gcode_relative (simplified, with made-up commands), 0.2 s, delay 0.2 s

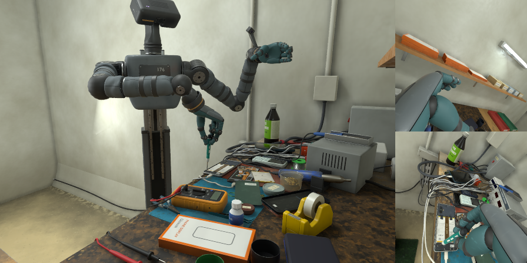R 353 163 122, -6 2 -100, -30 95 3, 3, tips 15 37 124, 24 56 126, 6 53 125, -10 41 61, -21 41 55. L 322 388 411, 79 -56 -24, -61 -76 -23, 96, tips 15 12 123, 21 -106 124, 4 -106 125, -13 -107 122, -28 -104 102. Camera 1174 -46 342, -96 20 -22, 20 98 -1

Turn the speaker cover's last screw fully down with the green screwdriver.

T1 G91 G1 X0.0 Y0.0 Z0.0 A0.0 B0.0 C0.0 S0.0
